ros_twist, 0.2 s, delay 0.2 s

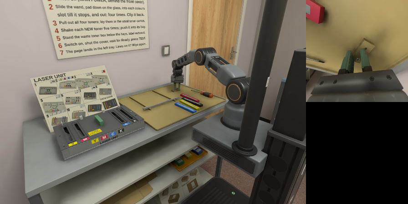R 655 -166 31, 0 0 -100, 78 63 0, 21. Base. Camera -294 763 495, 74 -54 -40, -60 -80 -4

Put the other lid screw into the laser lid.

twist: {linear: {x: 0.000, y: 0.000, z: 0.000}, angular: {x: 0.00, y: 0.00, z: 0.00}}
gripper: {position: 0.000}
cmd_vel: {linear: {x: 0.000, y: 0.000}, angular: {z: 0.00}}
